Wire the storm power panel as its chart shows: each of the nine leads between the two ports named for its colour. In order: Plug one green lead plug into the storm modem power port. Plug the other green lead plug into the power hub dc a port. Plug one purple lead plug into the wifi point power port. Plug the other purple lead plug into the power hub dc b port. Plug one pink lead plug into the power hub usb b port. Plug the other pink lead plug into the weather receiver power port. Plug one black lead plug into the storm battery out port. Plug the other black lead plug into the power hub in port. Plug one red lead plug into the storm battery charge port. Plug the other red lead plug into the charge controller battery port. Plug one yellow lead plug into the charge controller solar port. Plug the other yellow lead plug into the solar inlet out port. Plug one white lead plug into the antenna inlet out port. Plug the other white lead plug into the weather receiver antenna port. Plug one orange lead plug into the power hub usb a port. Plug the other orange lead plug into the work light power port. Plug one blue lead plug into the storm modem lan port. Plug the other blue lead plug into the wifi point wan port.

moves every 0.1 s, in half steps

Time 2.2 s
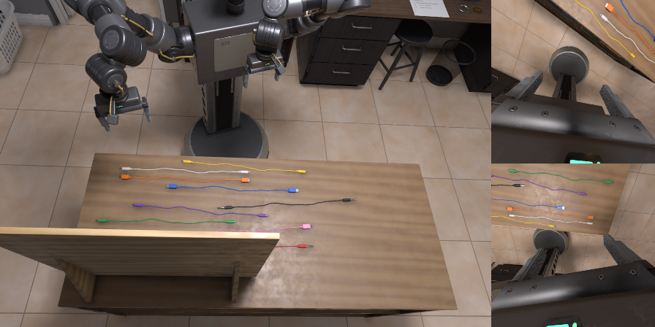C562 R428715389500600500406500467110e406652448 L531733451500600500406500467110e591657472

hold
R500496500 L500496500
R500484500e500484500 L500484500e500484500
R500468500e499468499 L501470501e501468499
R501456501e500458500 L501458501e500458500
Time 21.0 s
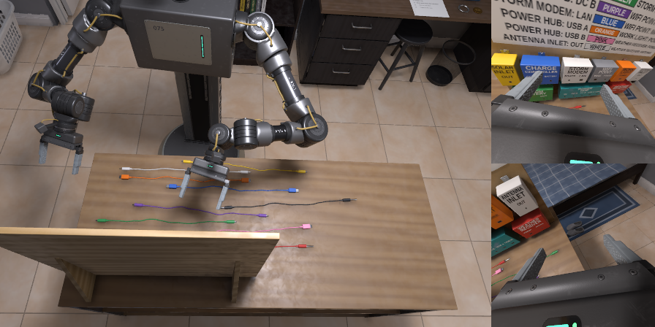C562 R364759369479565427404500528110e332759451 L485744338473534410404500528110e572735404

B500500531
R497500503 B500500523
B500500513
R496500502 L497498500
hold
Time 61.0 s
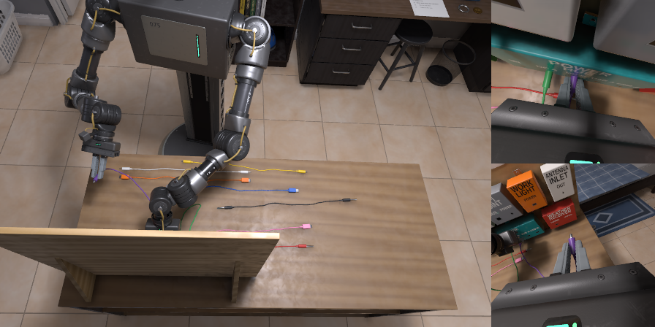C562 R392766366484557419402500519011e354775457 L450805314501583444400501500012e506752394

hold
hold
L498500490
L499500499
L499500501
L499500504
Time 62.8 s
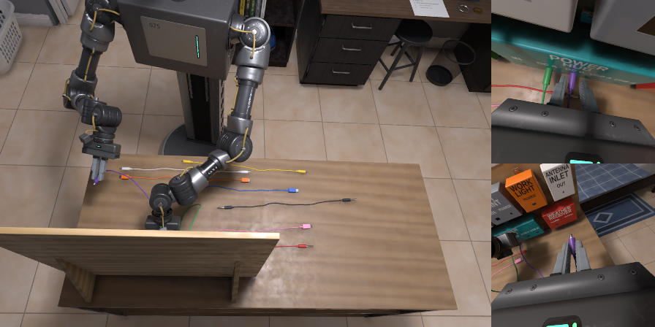C562 R393767364484557419402500520011e354774456 L450803316499580440400500502026e509755396

R534506469500502500500 L491432551477514501500
R548510457501500501500 L499418564472518504500
R556510448506498500500 L510412569471520506500
R563512446507496498500 L527416568472522507500
R564512445510494498500 L546424566473522508500e612486502
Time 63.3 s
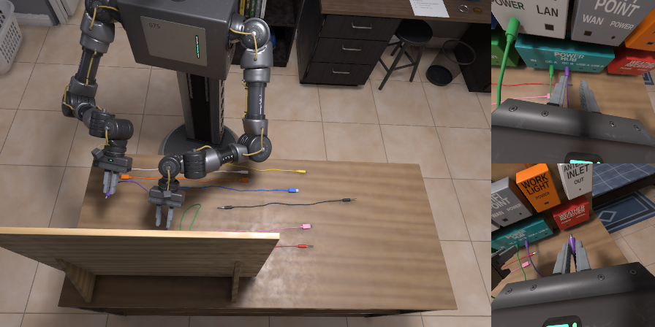C562 R405770353484559421402500519011e360768441 L451782332485563424402499518026e529760399

R567510442513490498500 L562432562476520508500e623474504
R570512442515488498500 L578442554481518509500e630470515
R564508442515490498500 L588456543488514508500e620476528
R561508442518488498500 L599464531493508505500e604490541
R554506444518488498500 L599472520496502502500e585482534
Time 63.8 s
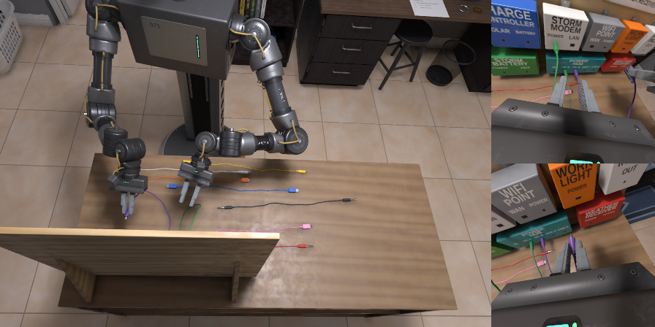C562 R423773336493571430400499509011e385766430 L472767346470549418406496533026e561755405

R544504451517490496500 L592482508501496499500e563458506
R533504457515492498500 L582488499506492497500e537440480
R527502462513492498500 L570492491508488494500e519426458
R518500468510494498500 L560498487508486494500e508416453
R514500475508496500500 L549500485508486494500e499420456
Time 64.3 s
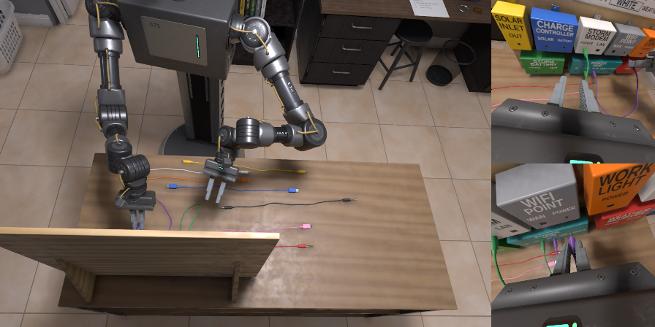C562 R432774325499580440400500502011e399757421 L493763347477552418404498526026e572739401

R509500484506498500500 L536502487508488494500e491434462
R507498490503498500500 L525498488507490495500e491442468
R501500493 L515500492506494497500e498450479
R501498496 L510500495e499464489
R501498499 L504500498501498499500e498482493
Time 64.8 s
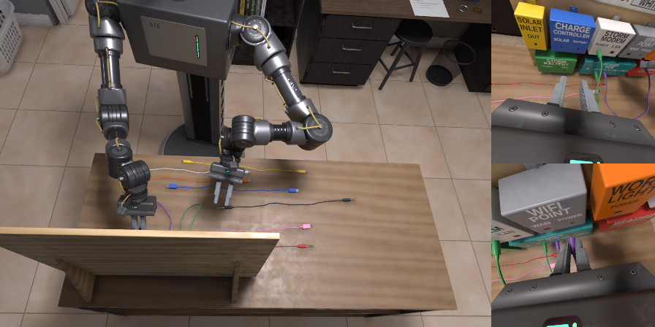C562 R434774322500582442400500500011e401753418 L499764345484557419402500520026e571725394

Le496494496
hold
L500500500
hold
hold
R497500494
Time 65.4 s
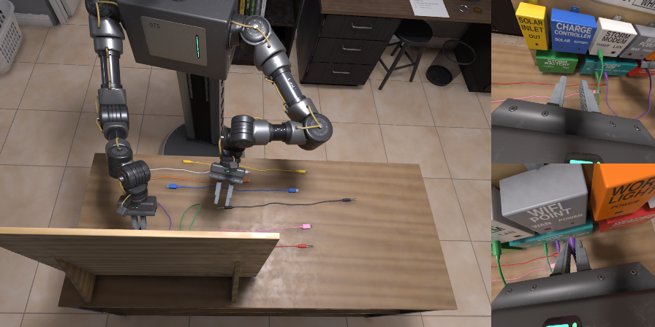C562 R434774322500581442400500500011e401753418 L499764344485557419402500519026e571724394

R491500489501500499500
R489500485
R492498485
R495498485
R498498485
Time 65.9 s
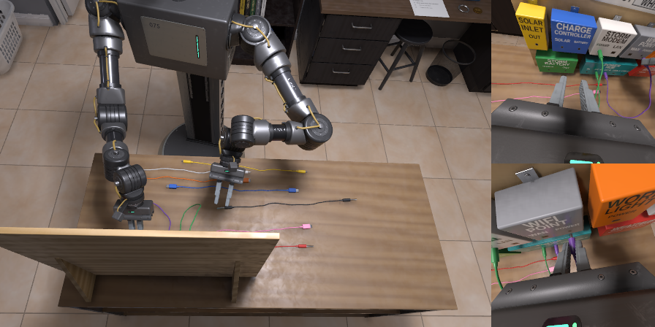C562 R432774318500582443400500500011e401749416 L499764344485557419402500519026e571724394

R501500484
R499498483
R498500479
R497500476
R499500475
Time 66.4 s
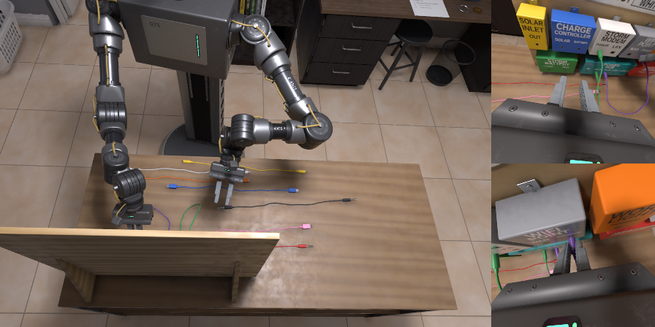C562 R432774314500583444400500500012e402745414 L499763345485557419402500519026e571724394

R499500480
hold
hold
hold
R498502490
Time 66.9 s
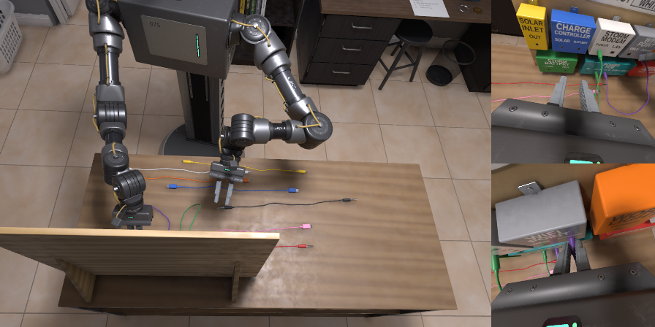C562 R432774314500583444400500500011e402743413 L499763345485557419402500519026e571724394

R499502499
R499502501
R499502504
R499500507
hold
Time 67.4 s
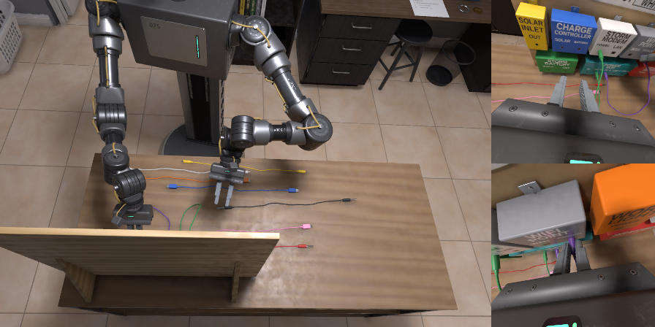C562 R432774314500582442400501500011e401747414 L499764344485557419402500519026e571724394

hold
R500500506
hold
R500500506501500501514
hold
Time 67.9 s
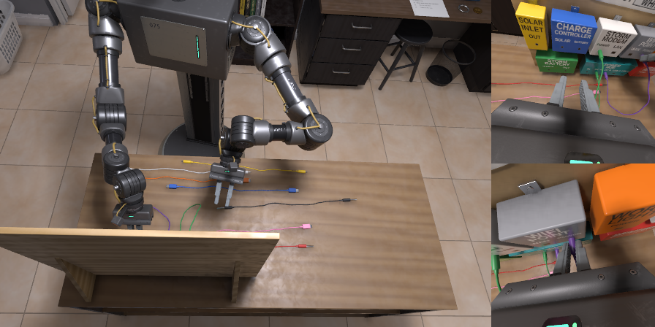C562 R432774314500581442400500500011e401746415 L499764344485557419402500519026e571724394

hold
hold
hold
hold
R497500503 L499502499
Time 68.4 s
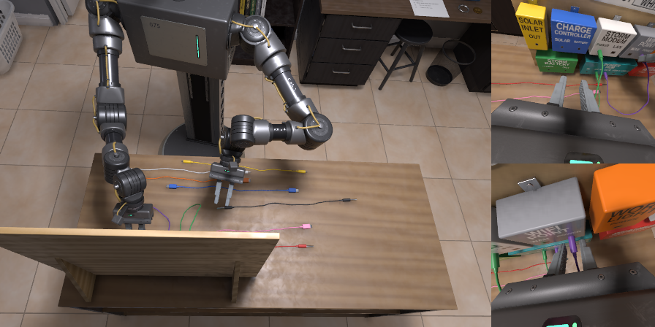C562 R432774315500582442400500500025e401747415 L499764344485557419402500519026e571724394

R494490516500502500500 L493502499494502503500e509508511
R489478530497504500500 L489502501489500503500e516516512
R482476540494504500500 L486504503489500503500e512516514
R475476545492504500500 L480504504489500503500e511512515
R470480548492506500500 L476506505489500503500e518502513
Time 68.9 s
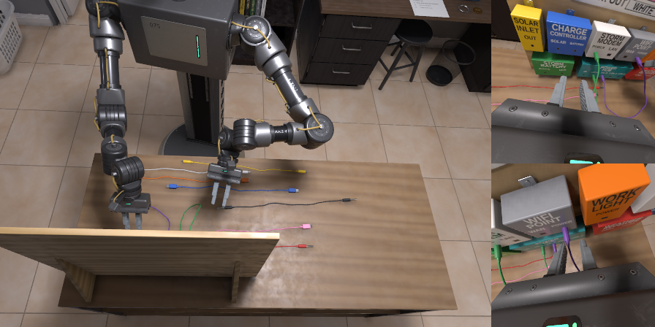C562 R428769323498579439400500503025e398755420 L496765344483550415402499519026e573727396

R470480548492506500500 L476502505490500502500e515508516
R468488547493506502500 L475498507e487558515
R465492544492504503500 L478496510499498501500e457612523
R464494543490504502500 L475494507499498501500e435642541
R462496544490504502500 L478498507499496501500e424652563
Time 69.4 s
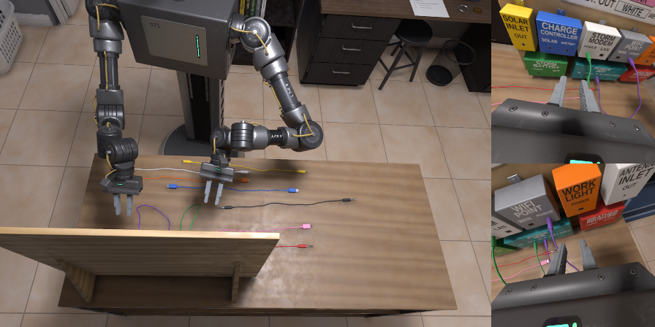C562 R421765334495575434400499507025e392766429 L491765345483547413402499518026e567747403

R454498550490504502500 L476498508500496500500e397662590
R449498556487506502500 L482500511504496498500e384646597
R442500561485506502500 L481500512507494498500e386604583
R431500570485508502500 L467492513508496497500e376572565
R424500577485508502500 L459490512510500495500
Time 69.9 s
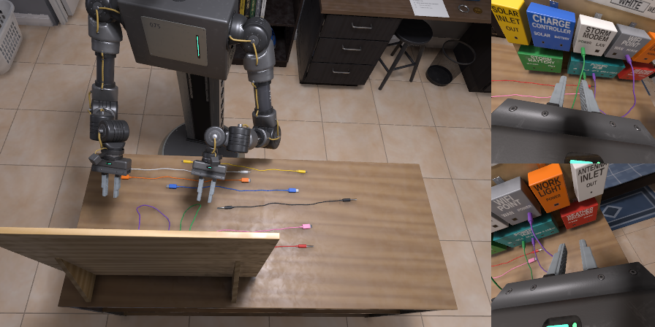C562 R405765352489565424401499513025e379777444 L483765348486552416401499515026e536781425

R434496570486508501500 L462490509510504495500
R449494556489508501500e453518555 L468490506507504498500
R468494538493506499500 L480492504504504498500
R483496522497504500500 L490494499
R492496509
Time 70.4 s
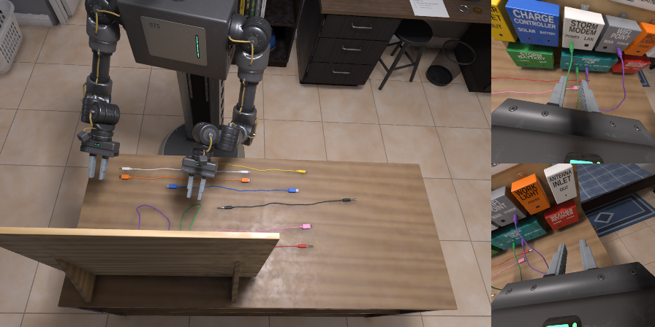C562 R393764365485558420402500518025e370782457 L476764349485557420402500519026e517784430

hold
hold
hold
B500500501
B500500506
B500500513
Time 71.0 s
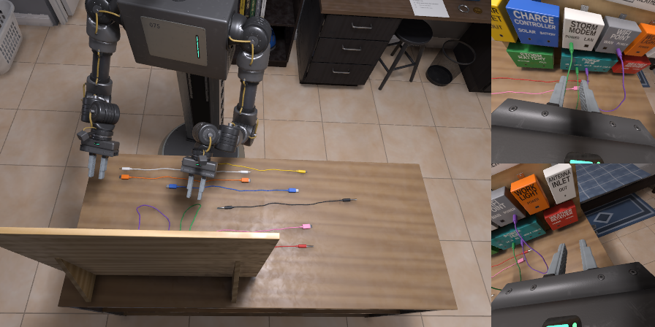C562 R393763365485558420402500518025e370782457 L477763349485557419402500518026e518784430

B500500519
B500500525
L503500500 B500500531
R501500499 B500500536
B500500542
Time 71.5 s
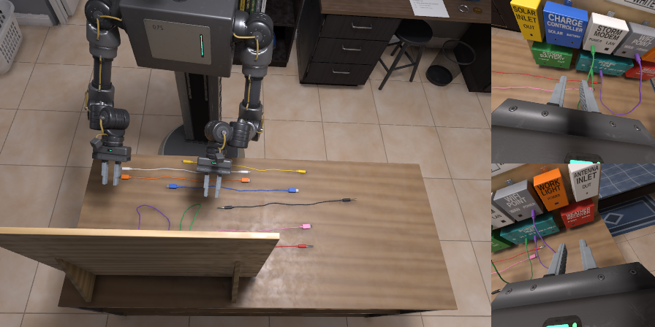C562 R408763358494558419400500508025e375782447 L493763351494557418400500508026e525784436

R503500500 L501500501 B500500547
B500500553
B500500558
B500500562
B500500566
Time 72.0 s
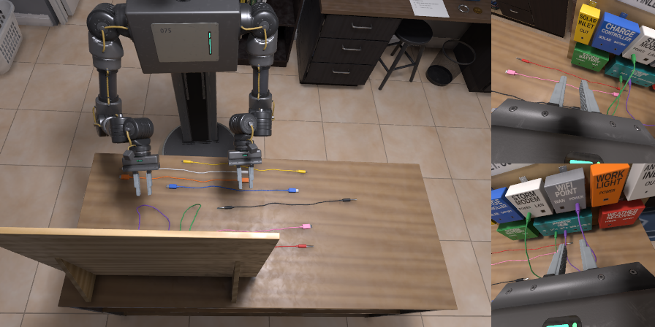C562 R439764350510558419401500487025e388782430 L523763361511557419401500487026e537784451

L501500501 B500500569
B500500573
R501498501 B500500576
B500500577
B500500580
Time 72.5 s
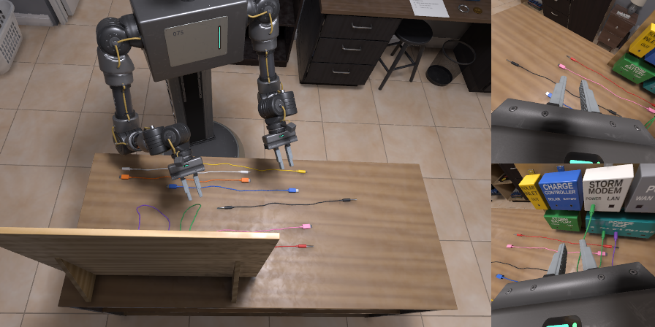C562 R482763350533558425408500460025e411782412 L560763384533557425408500460026e548784474

B500500581
R500500500 B500500583
B500500585
L501500501 B500500585
B500500584
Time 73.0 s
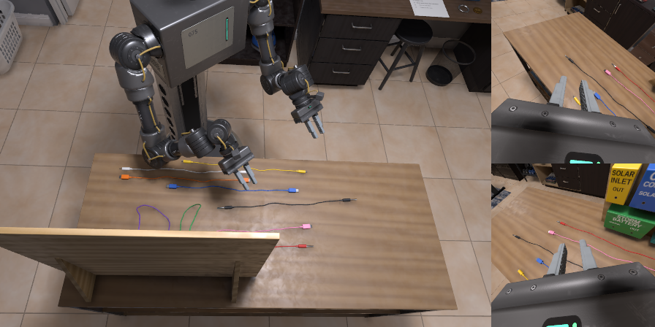C562 R529763364554558439426500433025e442781400 L592764421555557439426500433026e552784502

B500500583
B500500582
B500500580
B500500579
B500500577
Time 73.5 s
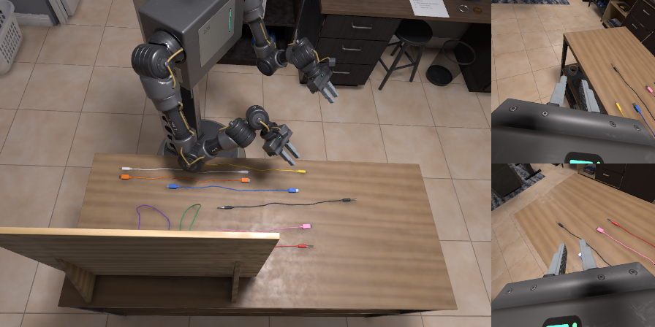C562 R568763391571558459450500413025e474781399 L611764465571557459450500413026e547785530

B500500573
B500500570
L499498499 B500500566
B500500562
R499500499 B500500557
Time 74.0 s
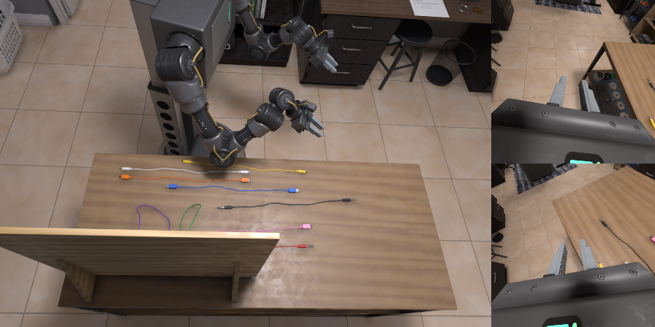C562 R593763423579558479474500403025e500781406 L615763505579557479475500403026e537784551

B500500554
B500500549
B500500543
L500500497 B500500538
R499500499 B500500532
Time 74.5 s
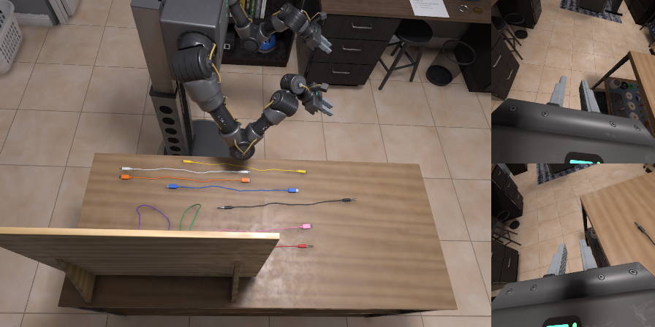C562 R605763448581558494492500400025e517782414 L612763532582557494492500400026e527784564

B500500526
R499500499 B500500520
B500500515
R500500497 L500500497 B500500508
B502500502
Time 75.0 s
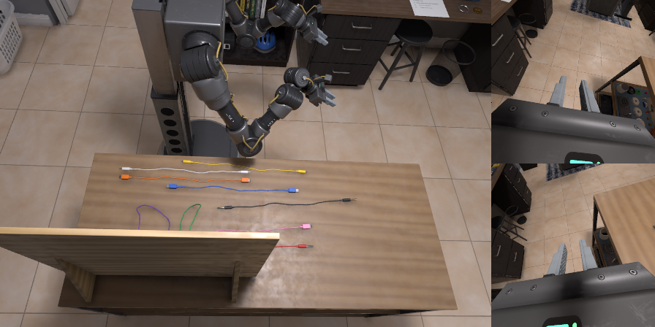C562 R608763458582558499499500400025e522782418 L609763542582557499499500400026e522784569

B511500500
B525500499
R507504501500500500500 L507504501 B538500499
B549500499
B555500500
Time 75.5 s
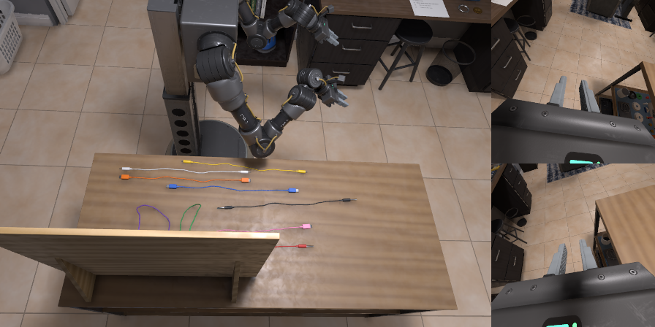C562 R624763457582557499499500400025e538782417 L625763542582557500499500400026e538784569

B558500500
B559500500
B553500500
B545500500
B534500500
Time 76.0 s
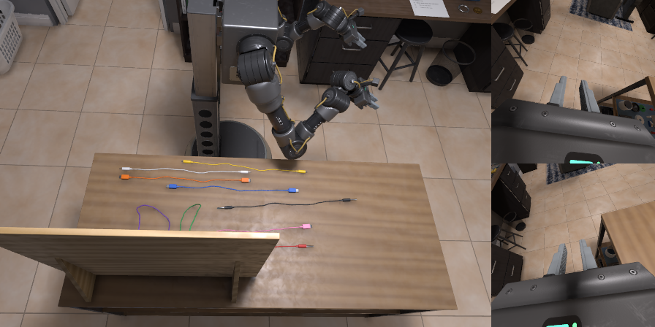C562 R655764457582558499499500400025e568782417 L656764542582557500499500400026e568784568

B519500500
hold
hold
hold
hold
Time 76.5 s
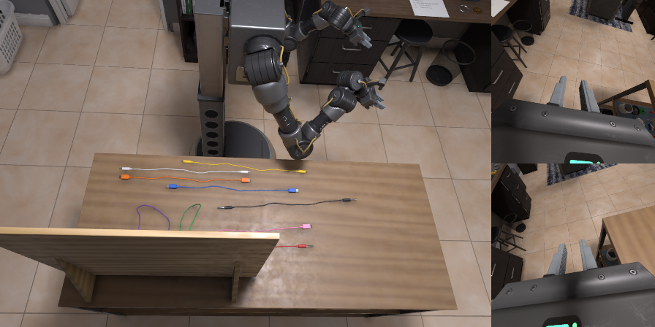C562 R658763457582557499499500400025e573782417 L659763542582557500499500400026e573784568

hold
B500500499
B500500494
B500500487
B500500479
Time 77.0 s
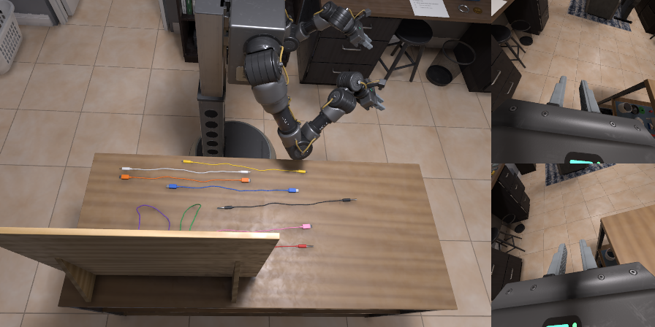C562 R658763454582557498497500400025e571782416 L660763539582557498498500400026e574784567

B500500472
R500500497 L500500497 B501500465
B501500458
R499500499 L500500497 B501500452
B501500445
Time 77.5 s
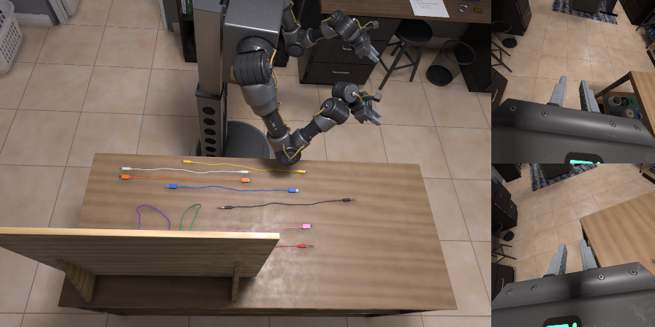C562 R650763434581557486483500401025e559782409 L665764517581557486483500401026e583784558

B501500441
R499500499 B501500436
L499498499 B501500430
B501500426
B501500425
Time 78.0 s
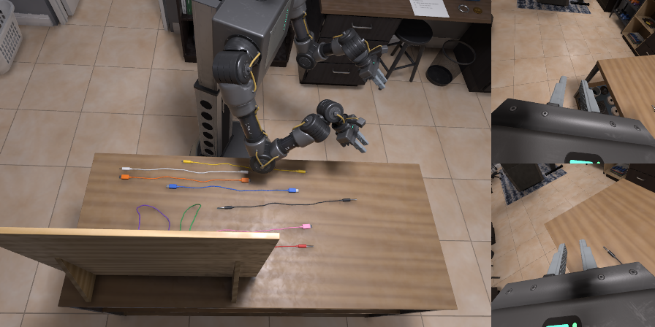C562 R629764401575557466459500409025e534782400 L665763478575557467459500409026e596784538

R499500499 B501500421
L500500500 B501500420
B501500418
R500498500 B501500417
B501500417
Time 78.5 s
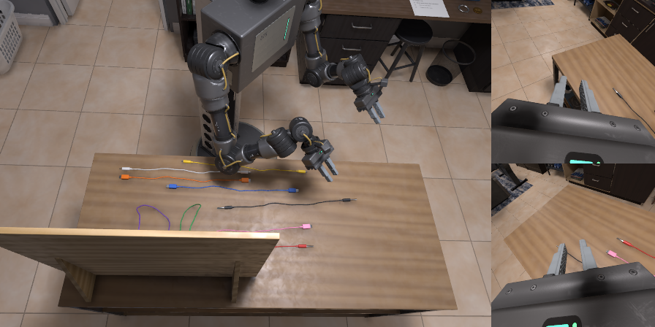C562 R598764373562558447435500424025e503782398 L653763437563557447436500424026e604784510

B502500419
B502500419
B501500422
B501500426
B501500429
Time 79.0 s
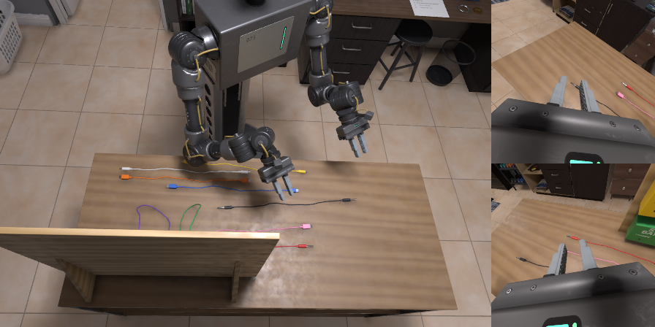C562 R555764352544558431415500447025e473782406 L628764397544557431415500447026e604784482

B501500433
B501500438
B501500442
R501500501 B501500449
B501500455
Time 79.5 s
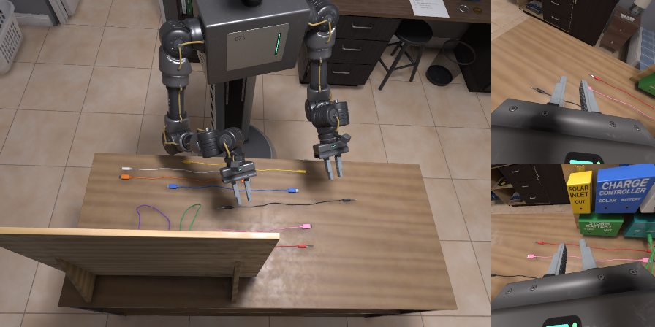C562 R519764346526557422405500469025e453782417 L600763372526557422405500469026e597784461

L501500501 B501500462
L503500503 B500500469
R503498500 B500500475
B500500483
R503500500 L503500500 B500500490
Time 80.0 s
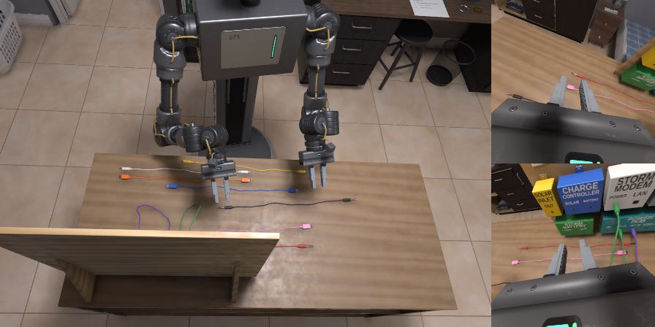C562 R499763347515557420402500482025e444782424 L583763362515557419402500481026e592784453

L503500500
hold
hold
hold
hold
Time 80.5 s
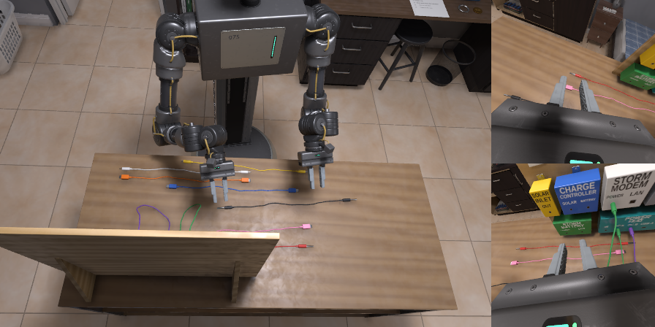C562 R499764347515557419402500482025e443782424 L582763362515557419402500482026e592784452

R500492500e500492500 L500492500e500492500
R500476500e500478500 L500478500e500478500
R500464500e500464500 L500464500e500464500
R500462503e497458500 L500460503e503460500
R500470503e497466500 L500468503e504468501
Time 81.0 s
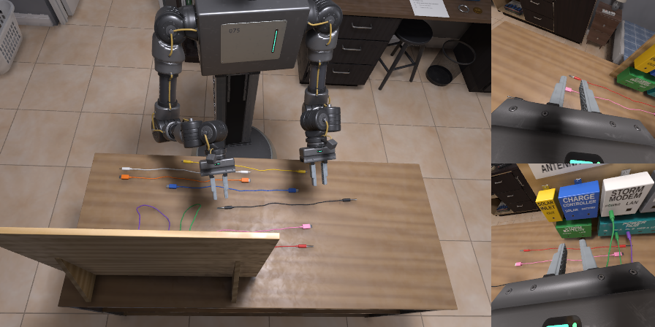C562 R499757347515557419402500482025e444775424 L582757362515557419402500482026e592778452

R500484500e497482500 L500484500e503484500
hold
hold
L499500499
R499498501
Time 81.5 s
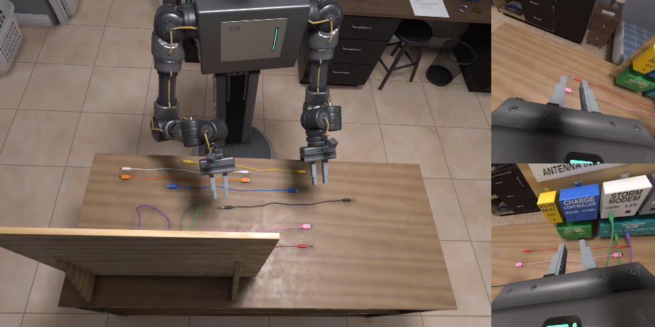C562 R499755347515557419402500482025e443773424 L582755362515557419402500482026e592776452

L500500500
R493500502500502500500 L500512492503494500500
R485500502 L502528480507486501500
R473500505500504500500 L504550466512474505500
R466500507500506500500 L504568455516462506503
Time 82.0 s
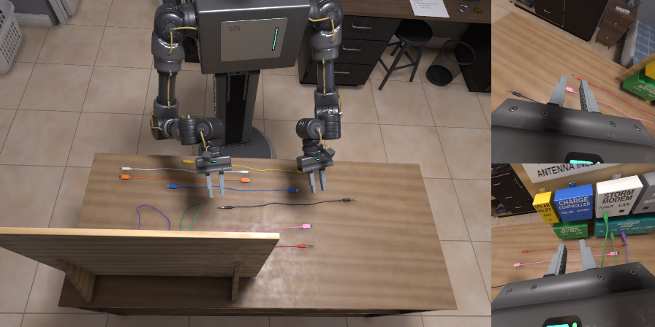C562 R494755348513557419401500485025e442774426 L583763356525563426405500467026e602771446

R462500506500506500500 L505574456514454505500
R462500506500506500500 L501574460513452506500
R464500507500506500500 L498572466510452507500
R465500509500506500500 L496570469507452507505
R466498507500506500500 L495572473506452505500
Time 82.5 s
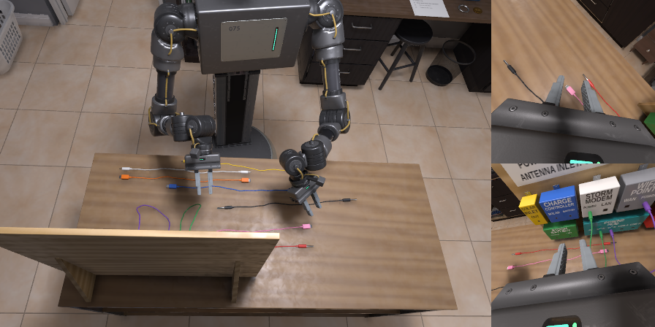C562 R485755350509557419401500490025e439776431 L583783346551570451430501429034e604757429

R465500506500506500500 L493572475505452507500
R464500507500506500500 L491572481503452506500
R464498507500506500500 L489572485503454506500
R465500509500506500500 L488566489502460504500
R469498507499506501500 L488556495500468503503
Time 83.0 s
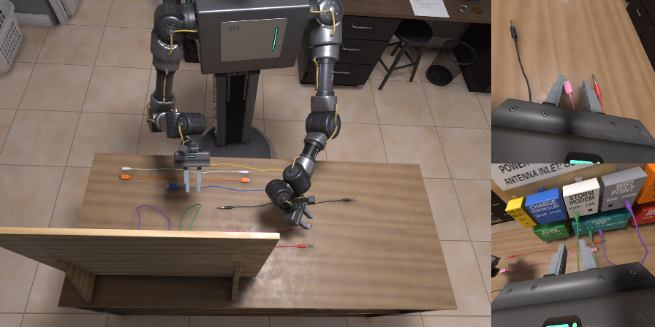C562 R475755352504558418400500495025e437778436 L582802342565573477466501406034e589748418

R479498505 L490540499499478501500
R487500502500502500500 L492526500499486501500
R494500500 L493512499
hold
hold
